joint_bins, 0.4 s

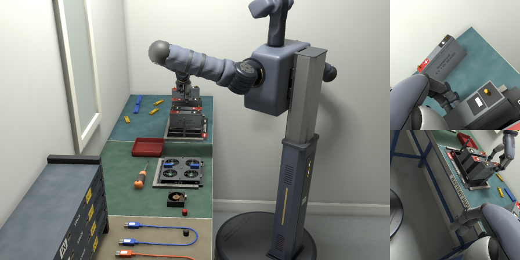R joints -32 56 49 135 107 -94 -46, 272 -329 151, 0 0 -100, 27 96 0, 60, tips 15 10 124, 24 84 125, 6 85 125, -10 40 66, -21 39 60. L joints -62 138 50 122 74 -29 35, 463 91 121, 0 1 -100, -60 80 1, 28, tips 17 -25 124, 24 -68 126, 5 -67 126, -11 -43 56, -22 -42 51. Torso joints 714. Base. Camera -726 1514 874, 56 -70 -45, -78 -63 0

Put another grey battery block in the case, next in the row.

128 128 128 128 128 128 129 160 128 128 128 128 128 128 128 128 128 128 128 128 128 128 128 119 132 120 125 104 136 145 33 127 128 128 128 128 128 128 129 127 128 128 128 128 128 128 127 128 128 128
